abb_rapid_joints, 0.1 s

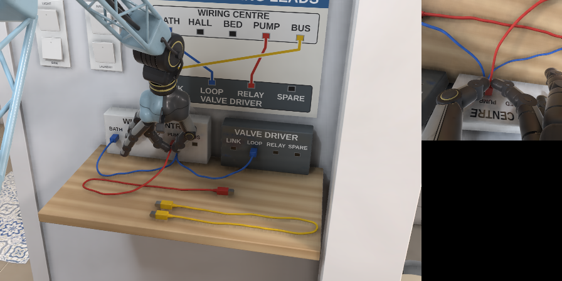R joints -3 30 -9 99 15 34 -114, 813 -36 68, 30 4 -95, -15 99 0, 1, tips 0 -16 176, 30 105 171, 0 8 178, -30 106 171. Torso joints 335. Camera -244 -392 626, 87 21 -44, 24 -97 1
MoveAbsJ [-2.8,30.0,-9.1,99.2,15.0,34.4,-114.2], vmax, fine, tool0;
g_MoveTo 0.7;
Set_thumb [0.0,-15.8,175.8];
Set_index [30.3,105.4,171.0];
Set_middle [0.0,8.2,177.9];
Set_ring [-30.3,105.6,171.0];
Set_torso [335.2];

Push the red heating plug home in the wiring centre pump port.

MoveAbsJ [-2.7,29.9,-9.1,99.3,14.9,34.6,-114.2], vmax, fine, tool0;
g_MoveTo 0.0;
Set_thumb [0.0,-12.8,174.3];
Set_index [30.3,111.7,166.9];
Set_middle [0.0,3.7,175.3];
Set_ring [-30.3,111.9,166.5];
